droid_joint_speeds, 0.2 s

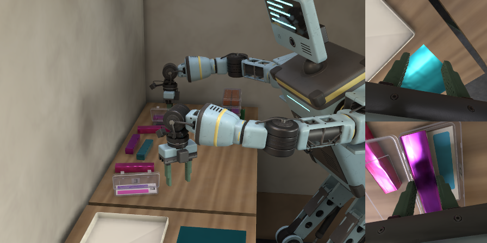R joints 105 76 -82 62 -85 83 6, 469 -659 52, 4 8 -100, -37 -92 -9, 35. L joints 122 17 -86 53 89 -96 -44, 658 166 158, -1 1 -100, -99 -17 1, 55. Torso joints 385. Base. Camera 1060 1621 950, -26 -89 -37, -96 28 0

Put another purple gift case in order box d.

[-0.17, -0.08, 0.08, -0.43, 0.49, -0.03, -0.40, 0.70, 0.00, 0.00, 0.00, -0.01, 0.00, 0.00, -0.01, 0.50, 0.000, 0.000, 0.000, 0.00]
